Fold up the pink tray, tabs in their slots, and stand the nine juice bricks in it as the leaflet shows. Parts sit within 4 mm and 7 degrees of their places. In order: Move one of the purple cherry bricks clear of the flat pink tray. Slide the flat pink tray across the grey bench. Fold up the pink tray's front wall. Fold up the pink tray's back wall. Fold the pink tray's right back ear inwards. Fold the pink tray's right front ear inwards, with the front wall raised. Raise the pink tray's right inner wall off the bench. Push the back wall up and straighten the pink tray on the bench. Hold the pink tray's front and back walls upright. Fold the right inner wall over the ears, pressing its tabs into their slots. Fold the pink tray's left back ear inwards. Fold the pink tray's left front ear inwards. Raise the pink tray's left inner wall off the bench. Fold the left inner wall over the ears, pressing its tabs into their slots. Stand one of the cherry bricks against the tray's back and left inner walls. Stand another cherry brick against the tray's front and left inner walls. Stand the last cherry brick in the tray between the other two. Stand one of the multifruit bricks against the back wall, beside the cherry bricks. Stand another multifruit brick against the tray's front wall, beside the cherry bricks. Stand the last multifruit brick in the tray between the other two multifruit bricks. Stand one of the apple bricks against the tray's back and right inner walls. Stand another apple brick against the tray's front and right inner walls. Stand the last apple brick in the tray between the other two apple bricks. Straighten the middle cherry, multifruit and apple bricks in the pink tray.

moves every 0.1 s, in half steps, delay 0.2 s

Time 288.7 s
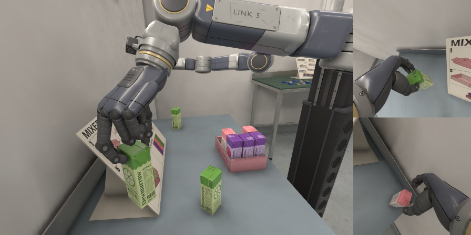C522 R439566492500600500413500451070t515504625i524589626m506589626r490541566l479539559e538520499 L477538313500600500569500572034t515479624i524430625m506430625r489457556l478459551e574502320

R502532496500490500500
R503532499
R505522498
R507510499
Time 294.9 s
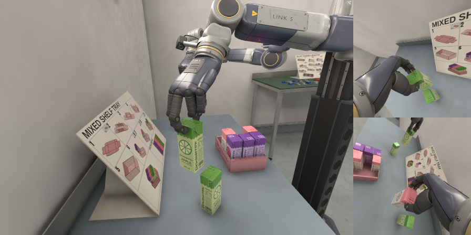C522 R515537446500600500455500411043t514515625i524573625m507573625r490543556l478542551e569509527 L503537334500600500569500572034t516479624i523430626m506430625r489457556l478459551e598502342

hold
hold
hold
hold
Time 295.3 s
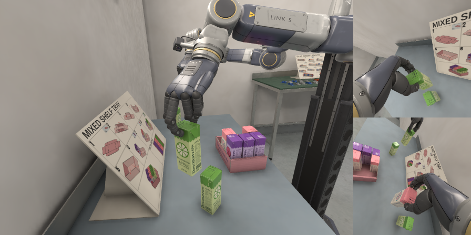C522 R514537445500600500455500411043t515516624i524574625m506573626r490543556l478542551e569509527 L502538333500600500569500572034t515479624i523430626m507430625r489457556l478459551e598502341

hold
hold
R521496481500494500500
R540496461500488500500
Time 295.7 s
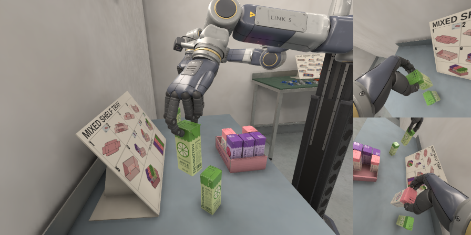C522 R513537445500600500455500411043t515516624i524574625m506573626r490543556l478542551e569509527 L502538333500600500569500572034t515479624i523430626m507430625r489457556l478459551e598502341

R553498440500482500500e479500478
R562500424500476500500e475494472
R572500411500472500500e467494460 Lt501489498m499506498
R577500404500472500500e461494449
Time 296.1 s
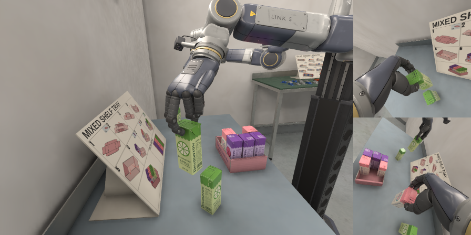C522 R522537435500600500465500406043t515516624i524574625m506573626r490543556l478542551e567509525 L502538334500600500569500572034t515479624i523430626m507430625r489457556l478459551e598502341

R579500405500470500500e459492442
R580500408500470500500e459494433
R576500412498472499500e462496430
R567500422498476499500e469496435
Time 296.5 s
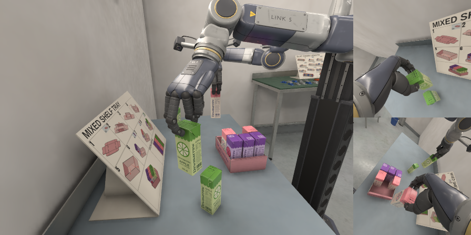C522 R538538414500600501488501401043t515516624i524574625m506573626r490543556l478542551e559507514 L502538333500600500569500572034t515479624i523430626m506430625r489457556l478459551e598502341

R551500441500482500500
R535498458500488500500
R524498473498492499500t500512498i499494499
R517498485497494501500
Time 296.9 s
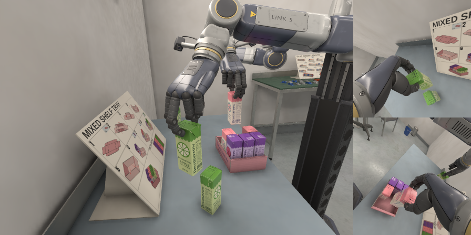C522 R551539398500600501504501400043t515516624i524574625m506573626r490543556l478542551e552506500 L502538333500600500569500572034t515479624i523430626m506430625r489457556l478459551e598502341

R509498493
hold
hold
hold
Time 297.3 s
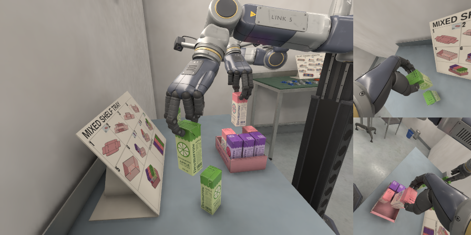C522 R554539395500600500508500400043t515516624i524574625m506573626r490543556l478542551e551506496 L502538333500600500569500572034t515479624i523430626m506430625r489457556l478459551e598502341

hold
hold
R502498505
hold
hold
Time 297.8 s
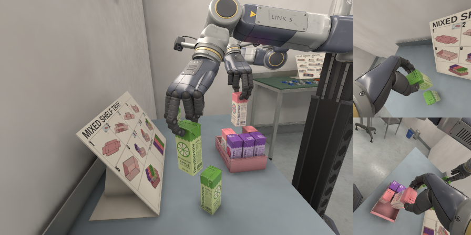C522 R554539395500600500508500400043t515516624i524574625m506573626r490543556l478542551e551506496 L502538333500600500569500572034t515479624i523430626m506430625r489457556l478459551e598502341

hold
R503500499
R503502499
R503506499
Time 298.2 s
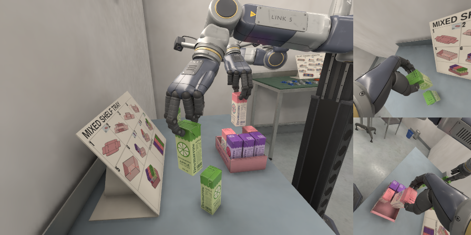C522 R553539396500600499508499400043t515516624i524574625m506573626r490543556l478542551e551506497 L502538333500600500569500572034t515479624i523430626m506430625r489457556l478459551e598502341

R503510499 Lt502489498
R504512500
R504514502e500502500
R504516502
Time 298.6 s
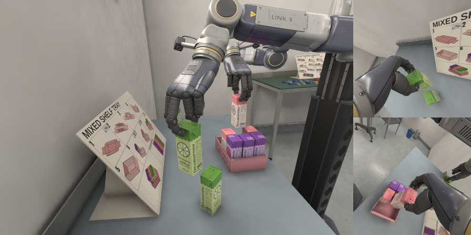C522 R553540395500600499508499400043t515516624i524574625m506573626r490543556l478542551e551507497 L502538333500600500569500572034t515479624i523430626m506430625r489457556l478459551e598502341

R502514501
hold
R504500502
hold
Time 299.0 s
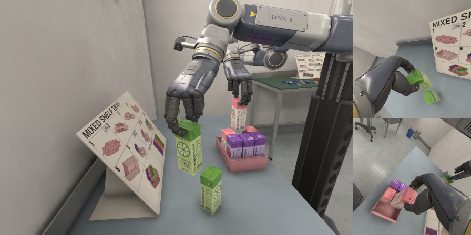C522 R553545395500600499508499400043t515516624i524574625m506573626r490543556l478542551e551508497 L502538333500600500569500572034t516479624i523430626m506430625r489457556l478459551e598502341

Rt499512498i500494499m500493498
R503500499
R503512499
R502524501
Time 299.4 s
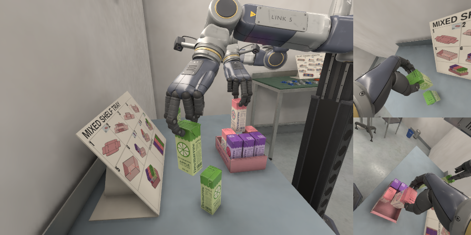C522 R553545395500600499508499400043t515516624i524574625m506573626r490543556l478542551e551509497 L502538333500600500569500572034t516479624i523430626m506430625r489457556l478459551e598502341

R504536502
R504546500e499520497
R503550499e499522502 Lt500489498m500505498
R502550501t502512499e499526497
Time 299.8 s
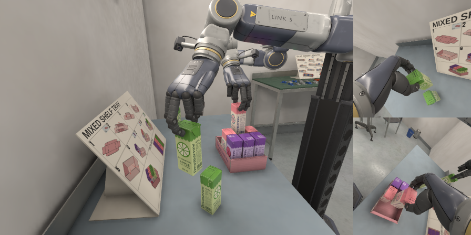C522 R553551395500600500508500400043t514516624i524573625m506573626r490543556l478542551e551512498 L502538333500600500569500572034t516479624i523430626m506430625r489457556l478459551e598502341

R504548500e500526500 Le496502505
R504546500500500500500e500528500
R504542502e501526498
R502536501e501522498
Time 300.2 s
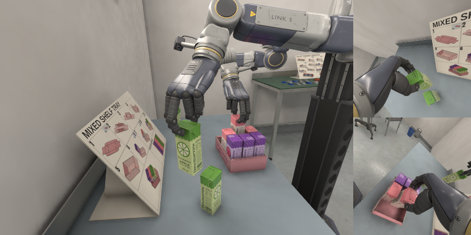C522 R553562395500600500508500400043t515516624i524573625m506573626r490543556l478542551e551517498 L502538333500600500569500572034t516479624i523430626m506430625r489457556l478459551e598502341

R504530502e501518498
R504522500e500514496
R502510501e499502497
R502502501e499500497
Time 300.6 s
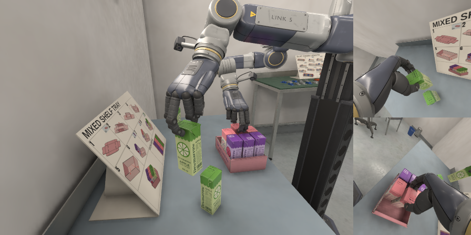C522 R554571395500600500508500400043t515516625i524573625m506573626r490543556l478542551e551522499 L502538333500600500569500572034t516479624i523430626m506430625r489457556l478459551e598502341

hold
hold
hold
hold
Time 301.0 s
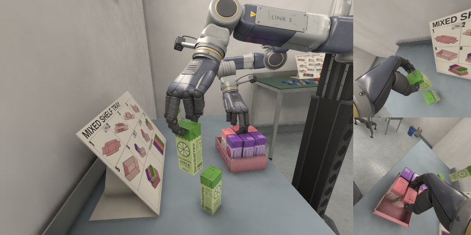C522 R554573395500600499508499400043t515515625i524573625m506573626r490543556l478542551e551522499 L502538333500600500569500572034t515479624i523430626m506430625r489457556l478459551e598502341

Rt500506499i500497499m500497499
Rt501500500i500499500m500499500
Rt500499500i500502500m500502500
Rt500498500i500503500m500503500
Rt500497500i500504500m500505500
